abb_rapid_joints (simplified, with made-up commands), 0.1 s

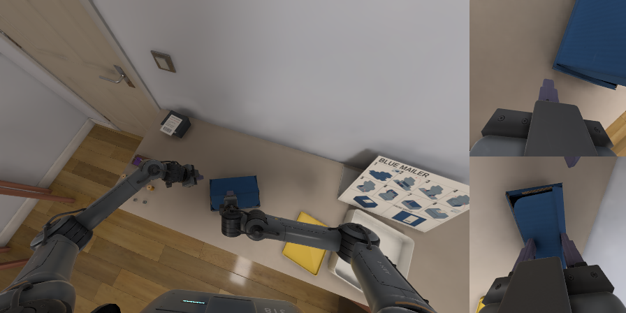R joints 28 22 -89 108 -5 -81 -5, 314 32 1053, 46 9 -88, 87 16 47, 53. L joints 17 42 -46 89 -51 -27 26, 417 199 985, 17 -35 -92, -94 -33 -5, 0. Torso joints 732. Base. Head 5 69. Camera 216 5 1839, 36 3 -93, 9 -100 0
T_ROB_R: MoveAbsJ [28.1,22.1,-89.2,108.1,-5.1,-81.0,-4.9], v10, fine, tool0;
T_ROB_R: g_MoveTo 53.2;
T_ROB_L: MoveAbsJ [17.1,42.1,-46.0,89.4,-50.8,-26.6,25.9], v10, fine, tool0;
T_ROB_L: g_MoveTo 0.0;
Set_torso [732.1];
Set_base [0.0,0.0,0.0];
Set_head [5.1,68.7];

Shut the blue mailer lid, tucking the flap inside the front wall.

T_ROB_R: MoveAbsJ [28.2,22.1,-89.4,108.1,-5.0,-80.9,-4.8], v10, fine, tool0;
T_ROB_R: g_MoveTo 53.3;
T_ROB_L: MoveAbsJ [25.6,36.8,-48.2,78.7,-61.0,-23.5,23.3], v500, fine, tool0;
T_ROB_L: g_MoveTo 0.3;
Set_head [5.3,68.7];
